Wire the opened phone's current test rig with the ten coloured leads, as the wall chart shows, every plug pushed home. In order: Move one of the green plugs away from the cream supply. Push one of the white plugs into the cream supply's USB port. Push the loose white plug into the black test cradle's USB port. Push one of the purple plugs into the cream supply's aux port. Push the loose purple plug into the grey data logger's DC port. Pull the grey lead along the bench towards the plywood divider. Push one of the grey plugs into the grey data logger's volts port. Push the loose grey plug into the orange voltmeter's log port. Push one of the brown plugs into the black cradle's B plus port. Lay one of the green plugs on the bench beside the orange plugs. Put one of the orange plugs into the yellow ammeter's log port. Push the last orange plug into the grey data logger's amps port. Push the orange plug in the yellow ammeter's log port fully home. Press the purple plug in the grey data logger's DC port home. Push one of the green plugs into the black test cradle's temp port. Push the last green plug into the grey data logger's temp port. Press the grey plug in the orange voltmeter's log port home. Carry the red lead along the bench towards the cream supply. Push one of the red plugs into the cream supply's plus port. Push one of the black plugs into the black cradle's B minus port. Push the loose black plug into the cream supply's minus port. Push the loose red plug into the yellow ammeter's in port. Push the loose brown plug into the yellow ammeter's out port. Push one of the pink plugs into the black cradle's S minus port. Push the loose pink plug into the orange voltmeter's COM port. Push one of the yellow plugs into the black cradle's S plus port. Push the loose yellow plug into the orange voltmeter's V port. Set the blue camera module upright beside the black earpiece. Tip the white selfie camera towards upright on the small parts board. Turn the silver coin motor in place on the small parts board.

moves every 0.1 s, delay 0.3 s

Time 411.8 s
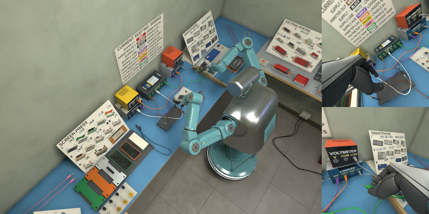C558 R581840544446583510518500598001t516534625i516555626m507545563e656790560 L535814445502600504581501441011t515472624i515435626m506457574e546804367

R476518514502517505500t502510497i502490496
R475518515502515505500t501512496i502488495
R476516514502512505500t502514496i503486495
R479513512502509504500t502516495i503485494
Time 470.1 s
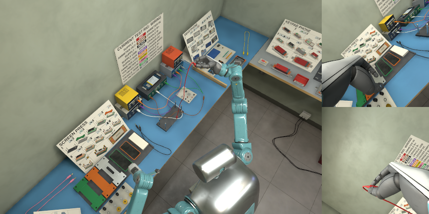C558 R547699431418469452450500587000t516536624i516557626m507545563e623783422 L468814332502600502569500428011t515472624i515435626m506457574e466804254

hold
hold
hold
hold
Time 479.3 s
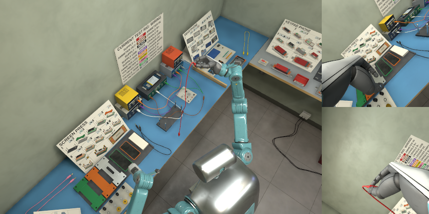C558 R547699431418469452450500587000t517536624i517557626m507545563e623783422 L468814332502600502569500428011t515472624i515435626m506457574e466804254

hold
hold
hold
hold
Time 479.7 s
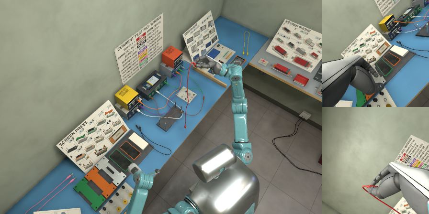C558 R547699431418469452450500587000t517536624i517557626m507545563e623783422 L468814332502600502569500428011t515472624i515435626m506457574e466804254

hold
hold
hold
hold
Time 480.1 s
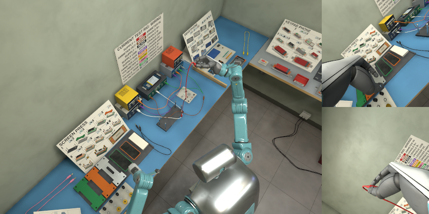C558 R547699431418469452450500587000t517536624i517557626m507545563e623783422 L468814332502600502569500428011t515472624i515435626m506457574e466804254

hold
hold
hold
hold
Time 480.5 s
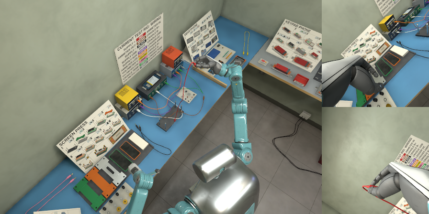C558 R547699431418469452450500587000t517536624i517557626m507545563e623783422 L468814332502600502569500428011t515472624i515435626m506457574e466804254

hold
hold
hold
hold
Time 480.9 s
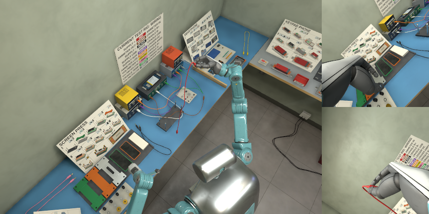C558 R547699431418469452450500587000t517536624i517557626m507545563e623783422 L468814332502600502569500428011t515472624i515435626m506457574e466804254

hold
hold
hold
hold
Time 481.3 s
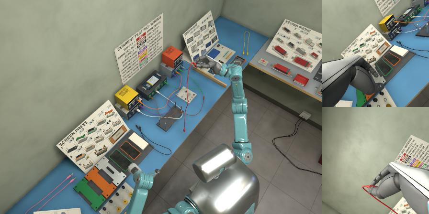C558 R547699431418469452450500587000t517536624i517557626m507545563e623783422 L468814332502600502569500428011t515472624i515435626m506457574e466804254

hold
hold
hold
hold
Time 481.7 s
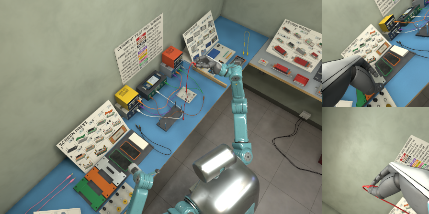C558 R547699431418469452450500587000t517536624i517557626m507545563e623783422 L468814332502600502569500428011t515472624i515435626m506457574e466804254

hold
hold
hold
hold
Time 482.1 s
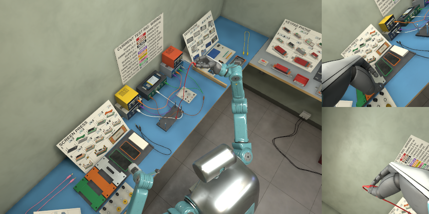C558 R547699431418469452450500587000t517536624i517557626m507545563e623783422 L468814332502600502569500428011t515472624i515435626m506457574e466804254

hold
hold
hold
hold
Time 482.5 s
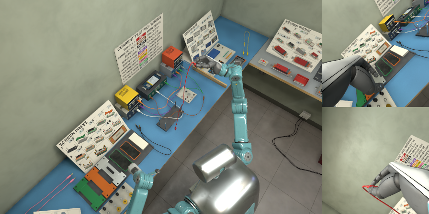C558 R547699431418469452450500587000t517536624i517557626m507545563e623783422 L468814332502600502569500428011t515472624i515435626m506457574e466804254

hold
hold
hold
hold
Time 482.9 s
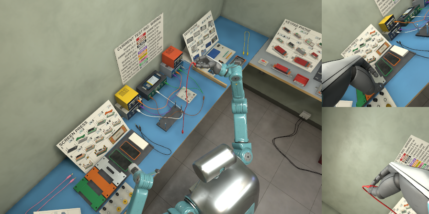C558 R547699431418469452450500587000t517536624i517557626m507545563e623783422 L468814332502600502569500428011t515472624i515435626m506457574e466804254

hold
hold
hold
hold
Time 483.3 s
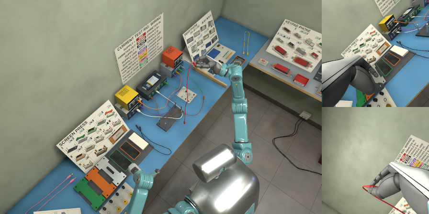C558 R547699431418469452450500587000t517536624i517557626m507545563e623783422 L468814332502600502569500428011t515472624i515435626m506457574e466804254

hold
hold
hold
hold
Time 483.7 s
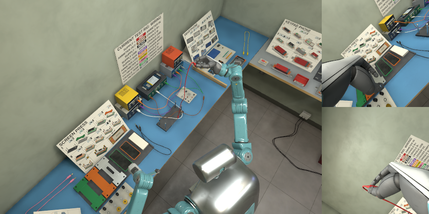C558 R547699431418469452450500587000t517536624i517557626m507545563e623783422 L468814332502600502569500428011t515472624i515435626m506457574e466804254

hold
hold
hold
hold
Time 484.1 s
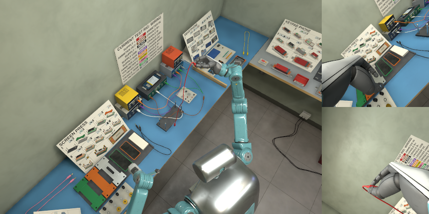C558 R547699431418469452450500587000t517536624i517557626m507545563e623783422 L468814332502600502569500428011t515472624i515435626m506457574e466804254

hold
hold
hold
hold
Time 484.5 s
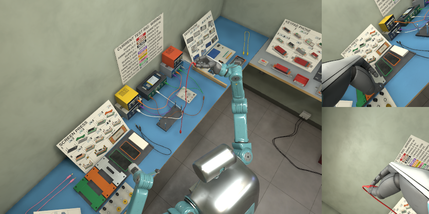C558 R547699431418469452450500587000t517536624i517557626m507545563e623783422 L468814332502600502569500428011t515472624i515435626m506457574e466804254

hold
hold
hold
hold
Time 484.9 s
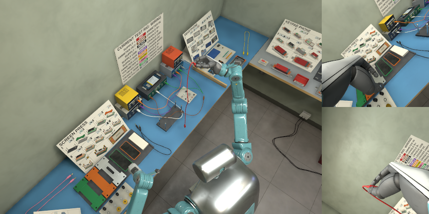C558 R547699431418469452450500587000t517536624i517557626m507545563e623783422 L468814332502600502569500428011t515472624i515435626m506457574e466804254

hold
hold
hold
hold
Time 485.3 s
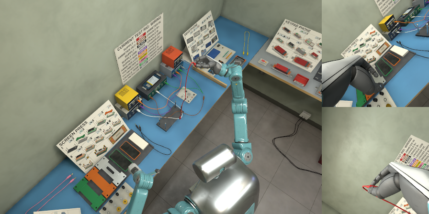C558 R547699431418469452450500587000t517536624i517557626m507545563e623783422 L468814332502600502569500428011t515472624i515435626m506457574e466804254

hold
hold
hold
hold
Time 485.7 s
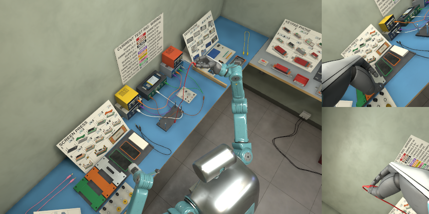C558 R547699431418469452450500587000t517536624i517557626m507545563e623783422 L468814332502600502569500428011t515472624i515435626m506457574e466804254

hold
hold
hold
hold
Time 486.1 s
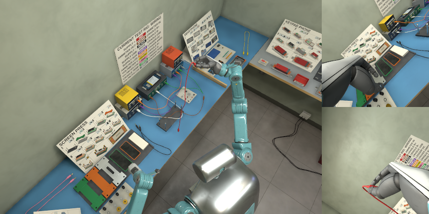C558 R547699431418469452450500587000t517536624i517557626m507545563e623783422 L468814332502600502569500428011t515472624i515435626m506457574e466804254

hold
hold
hold
hold
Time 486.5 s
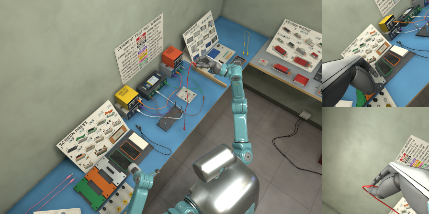C558 R547699431418469452450500587000t517536624i517557626m507545563e623783422 L468814332502600502569500428011t515472624i515435626m506457574e466804254

hold
hold
hold
hold
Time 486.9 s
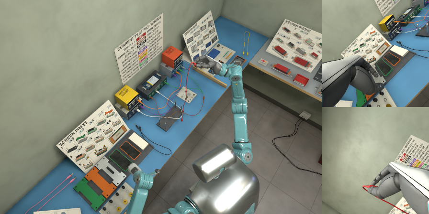C558 R547699431418469452450500587000t517536624i517557626m507545563e623783422 L468814332502600502569500428011t515472624i515435626m506457574e466804254

hold
hold
hold
hold
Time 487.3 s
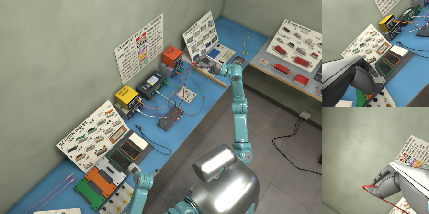C558 R547699431418469452450500587000t517536624i517557626m507545563e623783422 L468814332502600502569500428011t515472624i515435626m506457574e466804254

hold
hold
hold
hold
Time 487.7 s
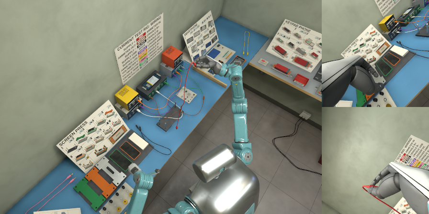C558 R547699431418469452450500587000t517536624i517557626m507545563e623783422 L468814332502600502569500428011t515472624i515435626m506457574e466804254

hold
hold
hold
hold
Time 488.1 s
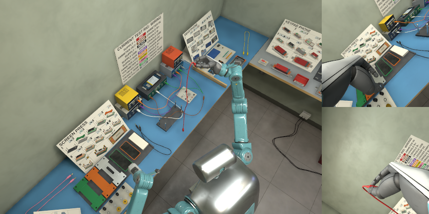C558 R547699431418469452450500587000t517536624i517557626m507545563e623783422 L468814332502600502569500428011t515472624i515435626m506457574e466804254

hold
hold
hold
hold
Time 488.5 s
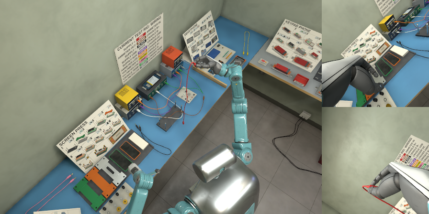C558 R547699431418469452450500587000t517536624i517557626m507545563e623783422 L468814332502600502569500428011t515472624i515435626m506457574e466804254

hold
hold
hold
hold
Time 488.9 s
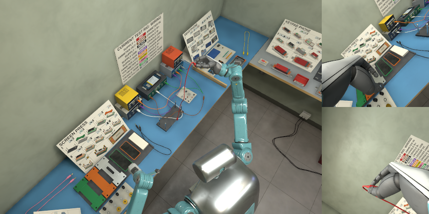C558 R547699431418469452450500587000t517536624i517557626m507545563e623783422 L468814332502600502569500428011t515472624i515435626m506457574e466804254

hold
hold
hold
hold
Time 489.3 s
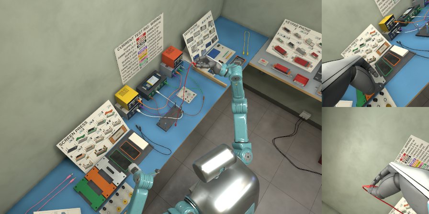C558 R547699431418469452450500587000t517536624i517557626m507545563e623783422 L468814332502600502569500428011t515472624i515435626m506457574e466804254

hold
hold
hold
hold
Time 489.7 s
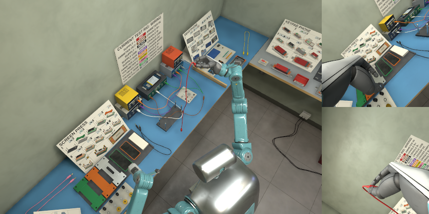C558 R547699431418469452450500587000t517536624i517557626m507545563e623783422 L468814332502600502569500428011t515472624i515435626m506457574e466804254

hold
hold
hold
hold
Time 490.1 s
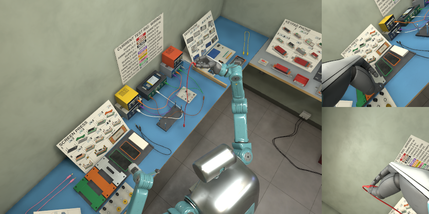C558 R547699431418469452450500587000t517536624i517557626m507545563e623783422 L468814332502600502569500428011t515472624i515435626m506457574e466804254

hold
hold
hold
hold
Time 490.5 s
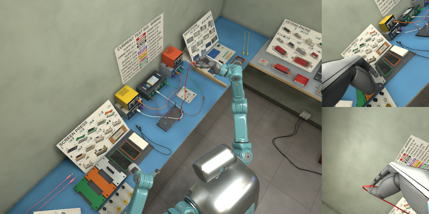C558 R547699431418469452450500587000t517536624i517557626m507545563e623783422 L468814332502600502569500428011t515472624i515435626m506457574e466804254

hold
hold
hold
hold
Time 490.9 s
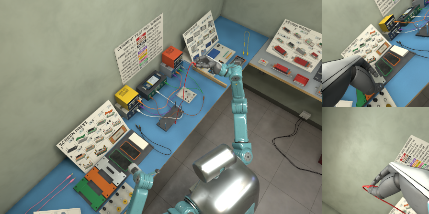C558 R547699431418469452450500587000t517536624i517557626m507545563e623783422 L468814332502600502569500428011t515472624i515435626m506457574e466804254

hold
hold
hold
hold
